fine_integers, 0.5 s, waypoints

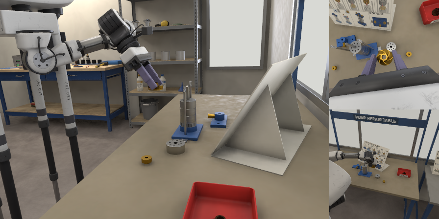R 731 96 204, 54 20 -82, 36 -93 1, 45. Base. Camera 1200 -474 322, -59 76 -26, 80 60 -5
73079,9575,20353,-28537,-5270,-9012,4501,0,0,0

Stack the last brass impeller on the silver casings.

74897,20746,22846,-28516,-5262,-9060,3444,-12,7,0
